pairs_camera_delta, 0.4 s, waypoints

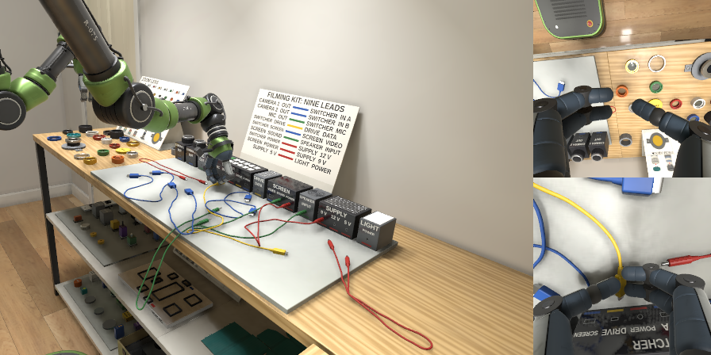R -150 21 1180, -8 94 34, -68 -30 67, 2, tips 0 -10 126, 12 8 130, -12 9 132. L -607 -257 1270, -8 94 32, -55 -31 77, 20, tips 0 19 130, 12 -18 131, -12 -18 131. Base. Camera 447, 7 -94 -33

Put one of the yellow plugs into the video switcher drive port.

R: position x=-14 y=+15 z=+3 rotation rx=-1.2 ry=+4.3 rz=+1.0 grip=-2 thumb thumb_x=+0 thumb_y=+5 thumb_z=-3 index index_x=+0 index_y=-6 index_z=-4 middle middle_x=+0 middle_y=-8 middle_z=-6 | L: position x=+0 y=+0 z=+0 grip=+1 thumb thumb_x=+0 thumb_y=+0 thumb_z=-1 index index_x=+0 index_y=+0 index_z=+0 middle middle_x=+0 middle_y=+0 middle_z=+0
